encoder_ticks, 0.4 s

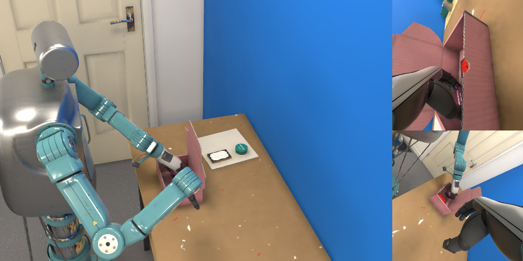R joints 26 40 0 108 80 -93 -66, 455 -282 1008, 30 5 -95, 8 99 8, 62, tips 15 8 124, 21 85 125, 4 85 125. L joints 38 19 -69 100 -2 -71 22, 469 50 832, 31 35 -88, -75 67 0, 46, tips 15 -15 124, 21 -76 125, 4 -76 125. Torso joints 357. Base. Camera 146 -1442 2183, 21 77 -60, 97 -26 0
2347,2502,2047,3274,2956,995,1298,62,15,8,124,21,85,125,4,85,125,2479,2268,1259,3184,2021,1239,2302,46,15,-15,124,21,-76,125,4,-76,125,357,0,0,2048

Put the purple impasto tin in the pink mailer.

2347,2502,2047,3274,2956,995,1298,62,15,8,124,21,85,125,4,85,125,2473,2267,1257,3173,2013,1253,2306,52,15,-11,124,22,-79,126,4,-79,126,357,0,0,2048
